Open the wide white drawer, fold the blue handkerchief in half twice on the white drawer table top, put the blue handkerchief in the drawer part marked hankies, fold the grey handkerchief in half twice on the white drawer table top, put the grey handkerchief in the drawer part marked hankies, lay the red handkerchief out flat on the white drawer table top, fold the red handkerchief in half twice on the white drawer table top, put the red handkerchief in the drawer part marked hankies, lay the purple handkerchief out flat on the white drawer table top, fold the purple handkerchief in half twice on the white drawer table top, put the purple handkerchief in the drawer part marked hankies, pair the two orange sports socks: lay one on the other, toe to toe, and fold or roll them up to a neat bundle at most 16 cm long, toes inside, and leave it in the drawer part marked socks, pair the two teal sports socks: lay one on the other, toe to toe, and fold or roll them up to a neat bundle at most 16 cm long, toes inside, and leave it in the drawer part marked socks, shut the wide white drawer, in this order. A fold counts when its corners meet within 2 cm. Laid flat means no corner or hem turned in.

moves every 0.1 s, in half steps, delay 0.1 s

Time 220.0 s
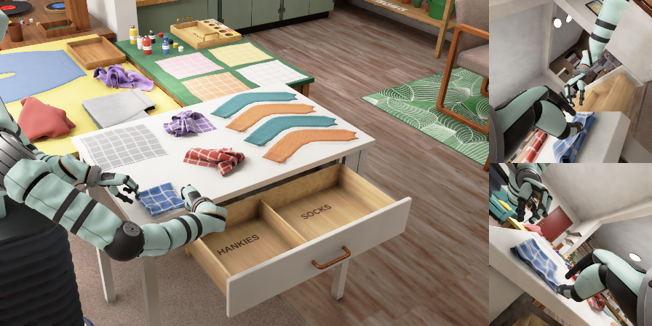C533 R460743564474577558468436570006t513526605i513553605m506536562e432701472 L422738561556583500417556500006t513474604i513447605m506464563e323734608

hold
hold
hold
hold
R490494506t500498500i500501500
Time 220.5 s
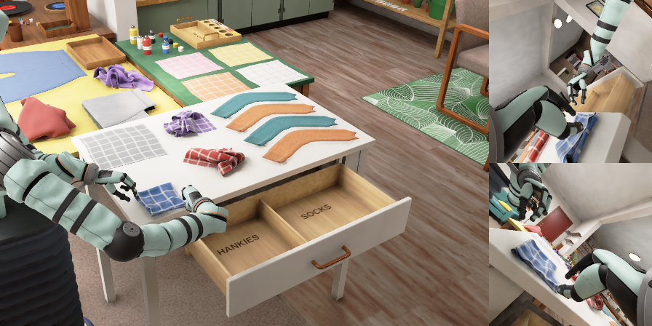C533 R460743563473577558468436570006t513526605i513553605m506536562e432700471 L421737561556583500417556500006t513474604i513447605m506464563e322735608

R486490515
R482490527
R478492531
R474496534
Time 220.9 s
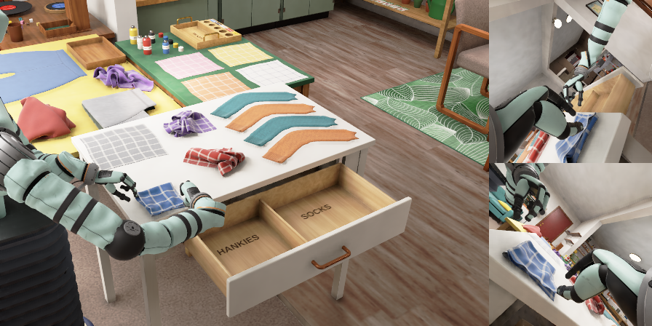C533 R458741568473577558468436570008t513524605i513554605m506536562e433700472 L421736561556583500417556500006t513474604i513447605m506464563e322735608

R474500534
R476506530500500500500
R478512527
R485516517
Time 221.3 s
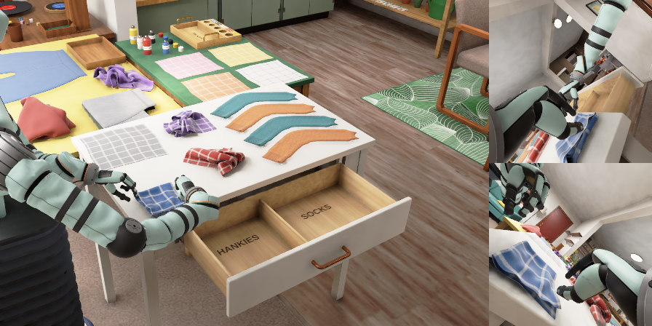C533 R454742575473577558468436569009t513524605i513554605m506536562e432702476 L421736561556583500417556500006t513474604i513447605m506464563e322735608

R491516504
hold
R495502497
hold
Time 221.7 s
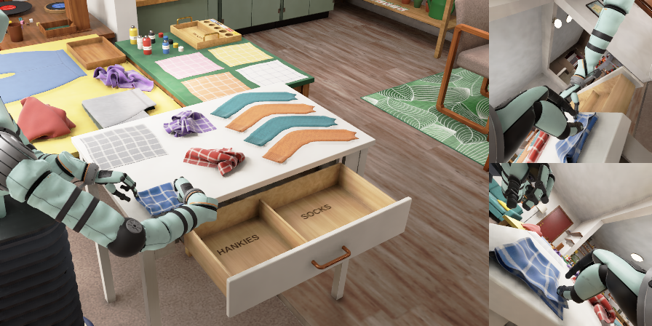C533 R453745576473577558468436569009t513524605i513554605m506536562e432704478 L421736561556583500417556500006t513474604i513447605m506464563e322735608

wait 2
R494500499
R494502499
R496504500
R496504498
R495504497
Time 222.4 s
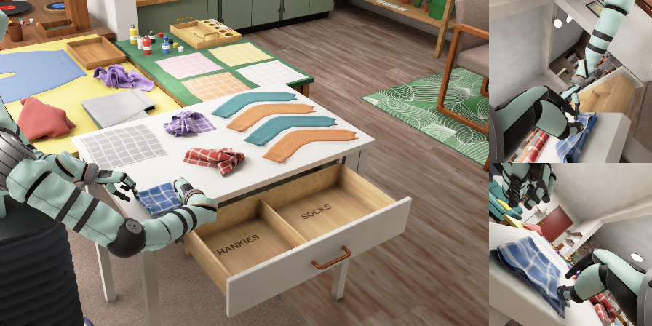C533 R453746576473577558468436569009t513524605i513554605m506536562e432704478 L421736561556583500417556500006t513474604i513447605m506464563e322735608

R494502499
R494502499
R494504499
R497504496
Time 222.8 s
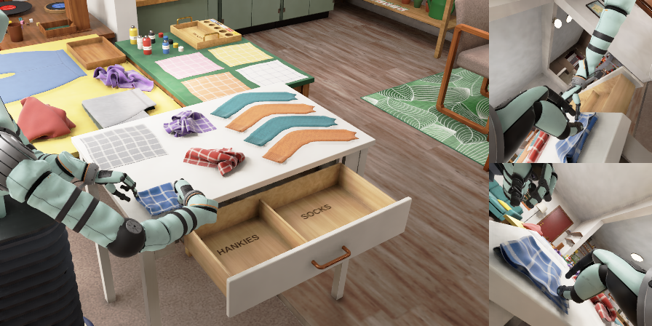C533 R453746576473577558468436569008t513524604i513554605m506536562e431704479 L421736561556583500417556500006t513474604i513447605m506464563e322735608

R500502491t500499500
R499502488
R499502488t499497501
R502500487t499496501
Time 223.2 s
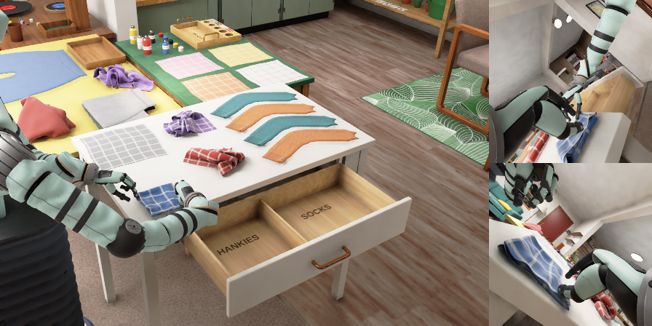C533 R454747575473577558468436569006t513527604i513554605m506536562e431704478 L421736561556583500417556500006t513474604i513447605m506464563e322735608

R502500487t499495501
R499502488
R499502488t499494501
hold
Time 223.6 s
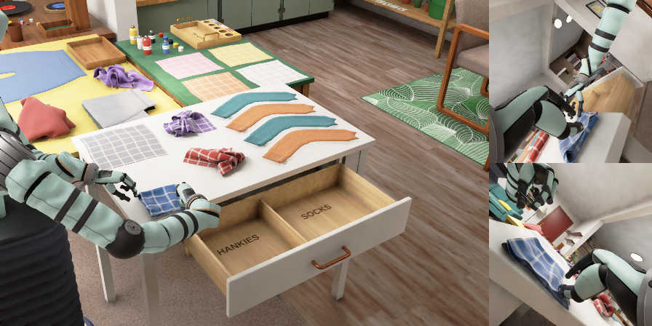C533 R455747573473577558468436569005t513527604i513554605m506536562e431704477 L421736561556583500417556500006t513474604i513447605m506464563e322735608

R497502496t499493501
Rt500492501
hold
R496496500t500491502
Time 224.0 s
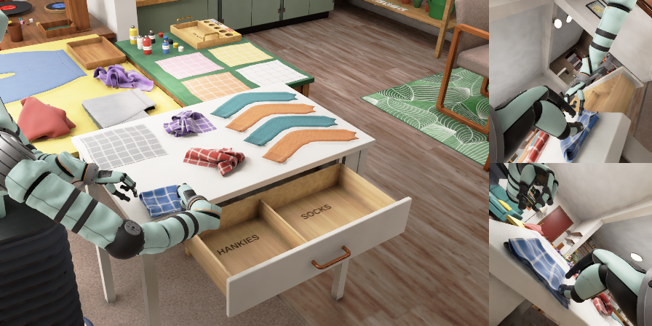C533 R455747572473577558468436569006t513527604i513554605m506536562e431704477 L421736561556583500417556500006t513474604i513447605m506464563e322735608

R494486499t499491502
R494478499t499491502
R495474497502500501500
R498476495504500502500t500502500
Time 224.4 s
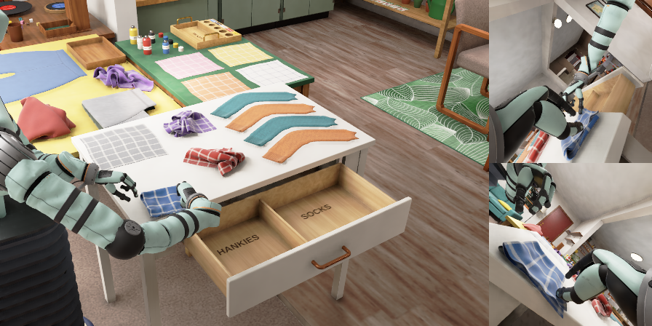C533 R455745572473577558468436570013t512519605i513554605m506536562e432703475 L421737561556583500417556500006t513474604i513447605m506464563e322735608

R509486482507502504500t501506499
R521494468511504505500
R524498461514504507500
R521502462515504505500
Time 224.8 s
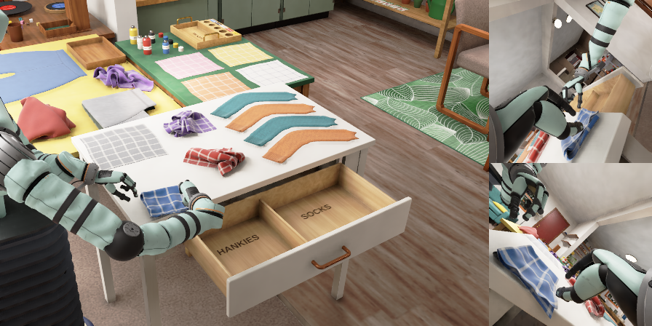C533 R458741568472573562470432567010t513522605i513554605m506536562e432702473 L421736561556583500417556500006t513474604i513447605m506464563e322735608

R512516466517506506500
R505526471517506506500t500501500
R498528481513504504500
R496522489509504504500
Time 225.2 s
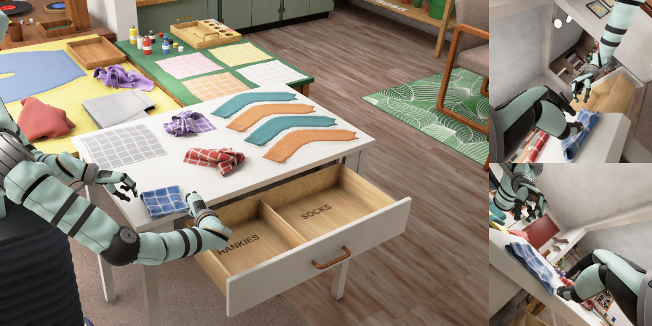C533 R463745560471562573477422557009t513523605i513554605m506536562e429707474 L421736561556583500417556500006t513474604i513447605m506464563e322735608

R494512495505502503500
R492502498
hold
hold
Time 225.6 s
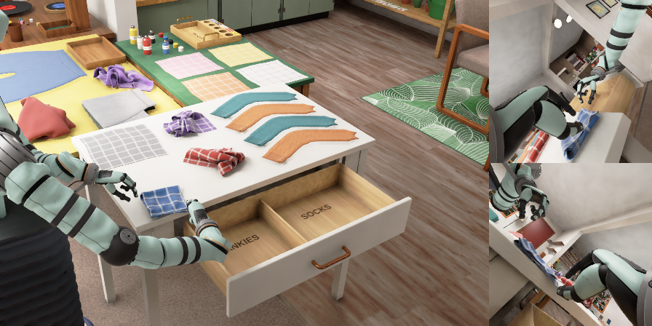C533 R464748559471559576479419555009t513524605i513554605m506536562e428708476 L421736561556583500417556500006t513474604i513447605m506464563e322735608

R490502502t500498500i500503500
R487508503t500497500i500504500
R486512506
R484512510
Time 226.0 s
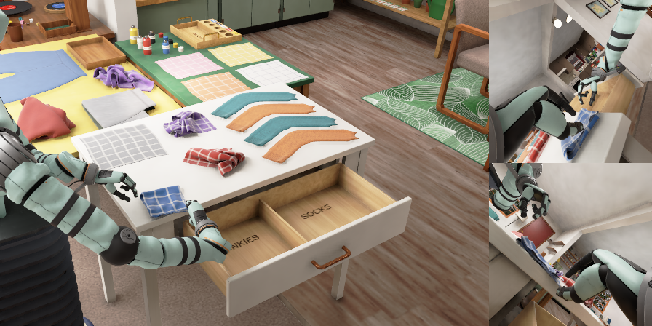C533 R463749560471559575479419555012t513522605i513557605m506536562e428708477 L421736561556583500417556500006t513474604i513447605m506464563e322735608

R483506512498502499500
R482500513
R481496515
R483496516
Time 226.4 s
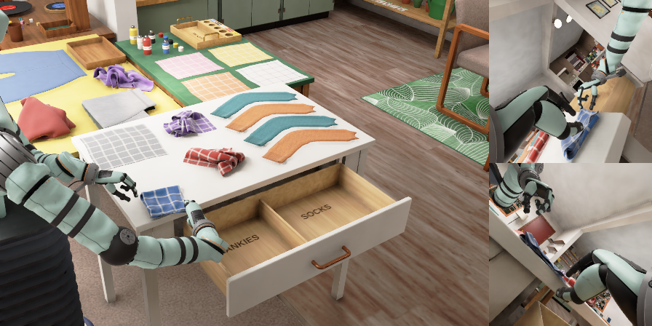C533 R461751563472559575479419556014t513521605i513558605m506536562e427710478 L421736561556583500417556500006t513474604i513447605m506464563e322735608

R484496514
R487496512
R490496506
hold
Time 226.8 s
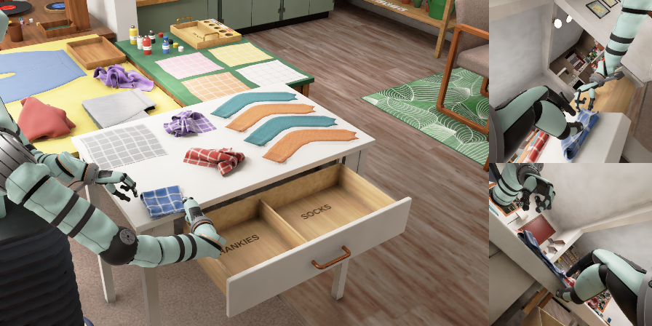C533 R460751566471559575479420556014t513521605i513558605m506536562e427710479 L421737561556583500417556500006t513474604i513447605m506464563e322735608

R492496498
hold
Rt500505500i500498500
R493496496t500507500i500496500
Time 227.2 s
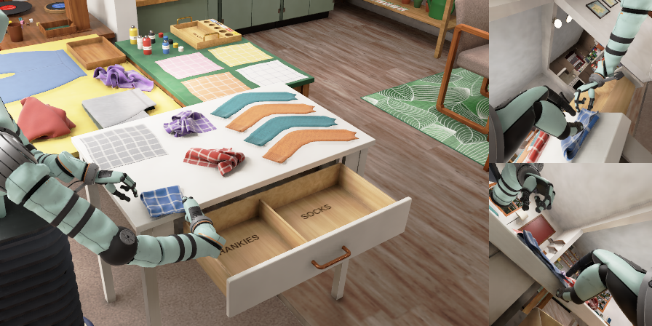C533 R459751566472559575479419556013t513521605i513558605m506536562e427711479 L421736561556583500417556500006t513474604i513447605m506464563e322735608

R494494495502500501500
Rt500506499i500496500
Rt500505499i500496500
Rt500505500i500496500
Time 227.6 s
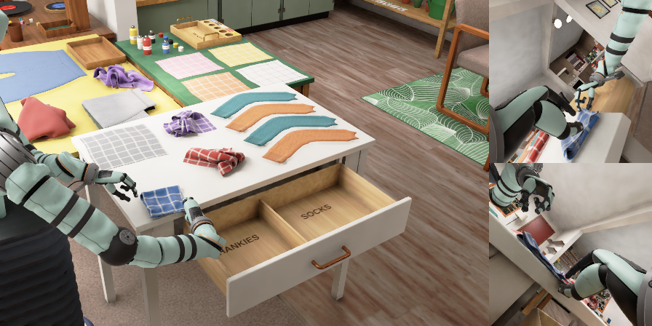C533 R460750565471559576479419555004t513529604i513553605m506536562e427710478 L421736561556583500417556500006t513474604i513447605m506464563e322735608

Ri500495500
Rt500503500i500495500
Rt500505500i501495500
Ri501495500
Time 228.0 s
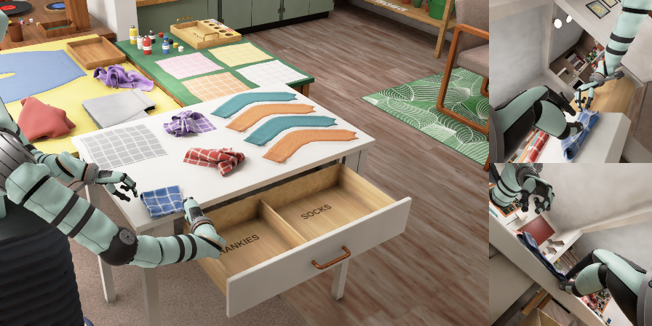C533 R460750565471559576479419555000t513533605i513548605m506536562e427710478 L421736561556583500417556500006t513474604i513447605m506464563e322735608

Rt500505500i501495500
Rt500506500i501493499
Rt500507499i501492498
Rt500505498i500494498
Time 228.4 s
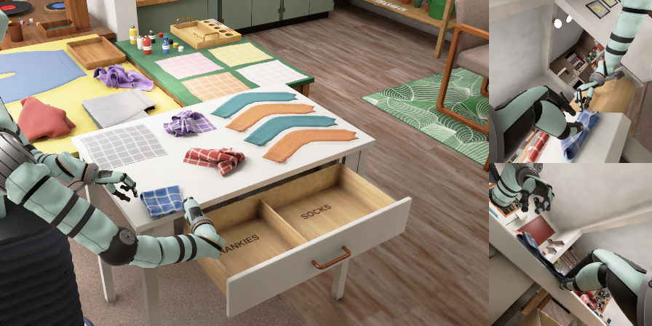C533 R460750565471559576479419555000t513534606i514547606m506536562e427710478 L421736561556583500417556500006t513474604i513447605m506464563e322735608

Rt501512496i502488496m500500499
Rt501513496i502488496m500500497
R493492501496500498500t501515496i502489496
R492484503495500497500t501514496m500500497
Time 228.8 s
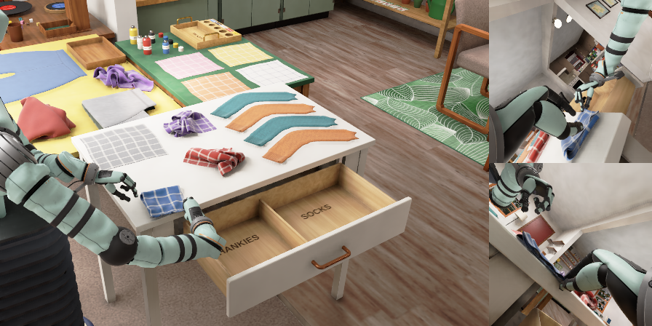C533 R460750565471559576479419555000t513533606i514544606m506536560e427710478 L421737561556583500417556500006t513474604i513447605m506464563e322735608

R491478504491500496500m500500497
R490476506487500494500t501515495
R489474508487500494500i501489496m500500497
R490474511487500496500t501516495
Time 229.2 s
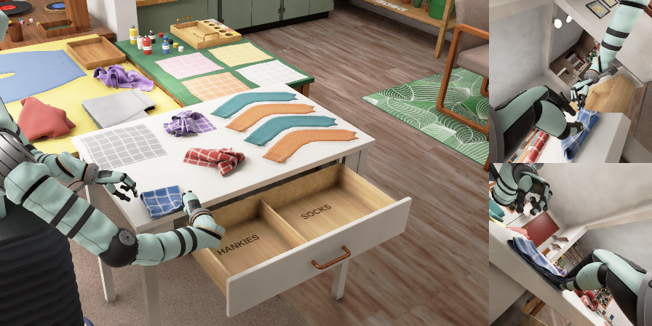C533 R459745567474567570476425562000t512533606i514543605m506537556e428707473 L421736561556583500417556500006t513474604i513447605m506464563e322735608

R490476511487500496500i502489496m500500498
R487476512487500496500m500501498
R487476512485500495500t501517495i502488496
R487478512486500493500
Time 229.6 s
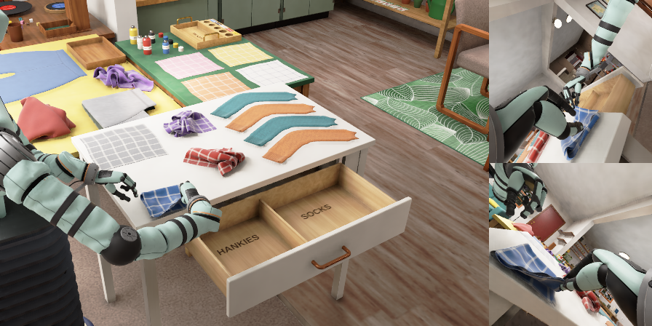C533 R458741569476574563474432569000t512533606i514543605m506537554e430703471 L421737561556583500417556500006t513474604i513447605m506464563e322735608

R487482512489500495500t502517495i502487495m500501499
R489488508493500496500t502517495
R492494503m500500499
Rt502518494i503485494
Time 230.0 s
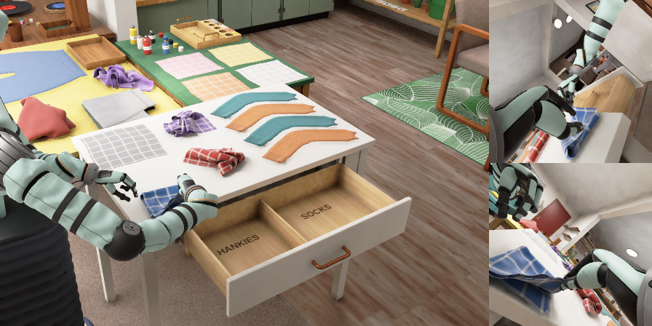C533 R456738571478579558472438574000t512534606i514544606m506538553e433699470 L421736561556583500417556500006t513474604i513447605m506464563e322735608

hold
hold
Rt502518494i503484494
hold
R496502500t502519493i503483493
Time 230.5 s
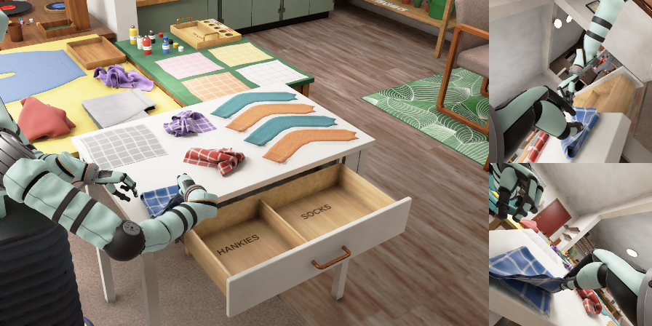C533 R456738571478579558472438573000t512534606i514544606m506538552e433699470 L421736561556583500417556500006t513474604i513447605m506464563e322735608

R496506498
R499512497t502520493i503483493
R499516497
R497518496
